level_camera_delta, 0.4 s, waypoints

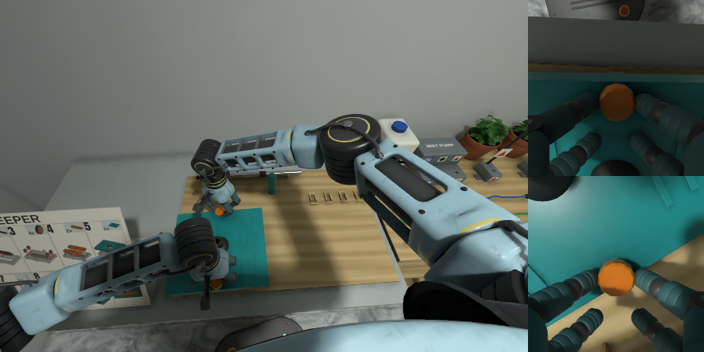R -127 598 345, 0 100 0, -88 0 47, 26, tips 18 -21 131, 19 21 131, -19 21 131, -19 -19 131. L -119 599 146, 0 100 0, -100 0 -10, 26, tips 18 22 131, 19 -20 131, -19 -20 131, -19 20 131. Base. Camera 685, 0 79 61, 100 0 0

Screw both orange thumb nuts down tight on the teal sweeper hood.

R508501492500571500482t500513496i500479492m500481493r500520492 L511501497500572500481t500483493i500527488m500525489r500474489 B500500500
